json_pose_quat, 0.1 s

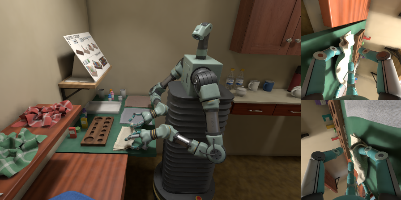R 451 65 852, 89 19 -41, -44 59 -68, 45, tips 0 -30 146, 26 15 147, -26 15 147. L 452 244 851, 91 -12 -40, 40 56 72, 45, tips 0 30 147, 27 -15 147, -27 -15 147. Base. Camera 350 1054 1511, -2 -90 -43, -100 0 4
{"right": {"position": [0.451, 0.065, 0.852], "rotation": [0.518, -0.419, 0.727, -0.166], "gripper": 0.045, "thumb": [0.000, -0.030, 0.146], "index": [0.026, 0.015, 0.147], "middle": [-0.026, 0.015, 0.147]}, "left": {"position": [0.452, 0.244, 0.851], "rotation": [0.506, 0.419, 0.726, 0.206], "gripper": 0.045, "thumb": [0.000, 0.030, 0.147], "index": [0.027, -0.015, 0.147], "middle": [-0.027, -0.015, 0.147]}, "base": [0.000, 0.000, 0.000]}

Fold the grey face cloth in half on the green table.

{"right": {"position": [0.447, 0.064, 0.851], "rotation": [0.503, -0.424, 0.735, -0.162], "gripper": 0.044, "thumb": [0.000, -0.030, 0.147], "middle": [-0.027, 0.016, 0.146]}, "left": {"position": [0.447, 0.245, 0.850], "rotation": [0.493, 0.423, 0.733, 0.200], "index": [0.026, -0.015, 0.147], "middle": [-0.026, -0.015, 0.147]}}
